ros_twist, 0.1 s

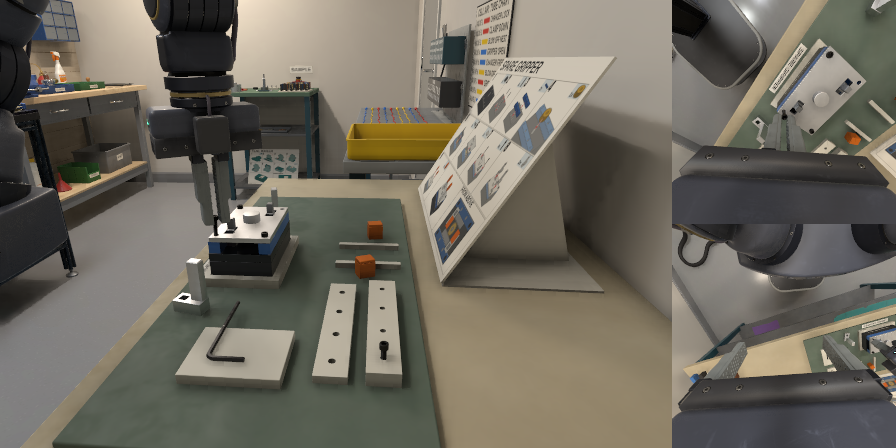R 273 -121 320, 0 0 -100, 0 100 0, 110. L 411 199 100, 0 0 -100, 71 70 0, 7. Base. Camera 693 -208 266, -29 89 -36, 95 31 -1

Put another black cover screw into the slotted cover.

right_twist: {linear: {x: 0.000, y: 0.000, z: 0.000}, angular: {x: 0.00, y: 0.00, z: 0.00}}
right_gripper: {position: 0.110}
left_twist: {linear: {x: -0.004, y: -0.001, z: -0.040}, angular: {x: 0.00, y: 0.00, z: 0.00}}
left_gripper: {position: 0.000}
cmd_vel: {linear: {x: 0.000, y: 0.000}, angular: {z: 0.00}}
